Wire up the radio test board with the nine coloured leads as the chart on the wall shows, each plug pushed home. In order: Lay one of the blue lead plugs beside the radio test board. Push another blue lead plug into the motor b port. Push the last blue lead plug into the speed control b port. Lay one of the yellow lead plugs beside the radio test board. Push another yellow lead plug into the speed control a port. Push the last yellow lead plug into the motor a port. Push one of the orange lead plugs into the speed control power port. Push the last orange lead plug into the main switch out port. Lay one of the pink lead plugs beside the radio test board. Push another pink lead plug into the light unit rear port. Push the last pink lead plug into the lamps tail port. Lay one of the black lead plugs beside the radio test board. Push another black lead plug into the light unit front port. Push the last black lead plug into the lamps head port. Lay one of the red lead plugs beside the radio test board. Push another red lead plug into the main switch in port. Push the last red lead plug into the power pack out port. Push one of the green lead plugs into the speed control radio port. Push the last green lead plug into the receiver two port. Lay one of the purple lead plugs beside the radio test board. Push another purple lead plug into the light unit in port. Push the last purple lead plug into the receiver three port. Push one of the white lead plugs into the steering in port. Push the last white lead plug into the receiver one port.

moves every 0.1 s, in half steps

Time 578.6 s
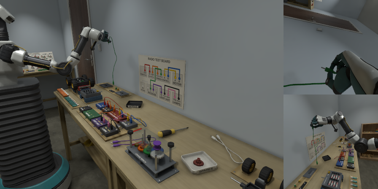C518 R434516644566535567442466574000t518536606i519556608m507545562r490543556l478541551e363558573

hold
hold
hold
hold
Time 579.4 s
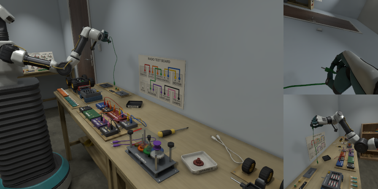C518 R434516644566535567442466574000t518536606i519556608m507545562r490543556l478541551e363558573

hold
hold
hold
R496530497
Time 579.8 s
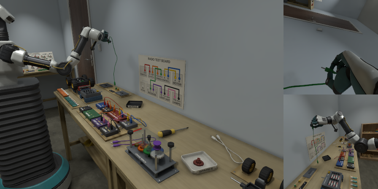C518 R434516644566535567442466574000t518536606i519556608m507545562r490543556l478541551e363558573

R495566494
R497604488
R497614484498500501500
R501620471493508508500
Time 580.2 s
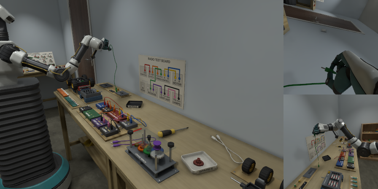C518 R434535642566535566443467575000t518536606i519556608m507545562r490543556l478541551e359569567

R507614454486518513500
R512604437480530518500
R518600422475540523500
R523590414475546523500
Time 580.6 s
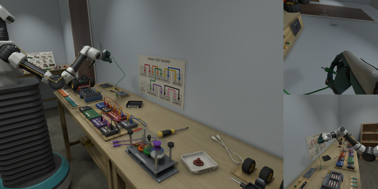C518 R437558630571551548462471587000t518536606i519556608m507545562r490543556l478541551e353580558

R527584407475550523500
R525574408478552519500t503524483
R524564411481550516500
R524560406483550510500
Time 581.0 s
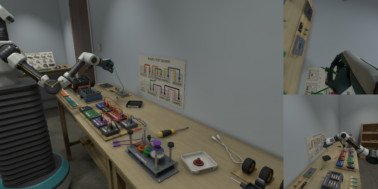C518 R443574610574566515497481598000t518536606i519556608m507545562r490543556l478541551e348586552

R527562394485550510500
R525560386487546506500
R524554380487540502500
R519546373488532499500
